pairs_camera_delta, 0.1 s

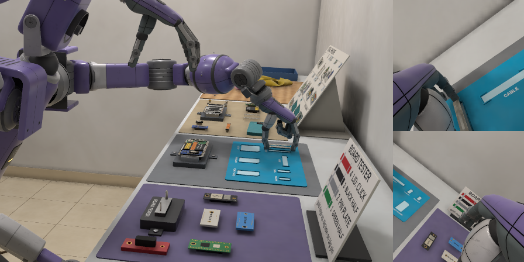R -65 -132 924, -4 97 26, 100 5 -4, 96, tips 15 -12 123, 21 106 124, 4 106 125, -13 107 122. L 235 42 1340, -3 97 26, -99 -6 11, 39, tips 14 -10 124, 15 -83 125, 6 -45 62, -10 -43 56. Base. Camera 396, 4 -97 -26

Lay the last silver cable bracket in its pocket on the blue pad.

L: position x=+0 y=+0 z=+0 grip=+5 thumb thumb_x=+0 thumb_y=+5 thumb_z=+0 index index_x=+0 index_y=-5 index_z=+0 middle middle_x=+0 middle_y=+1 middle_z=+4 ring ring_x=+0 ring_y=+2 ring_z=+4
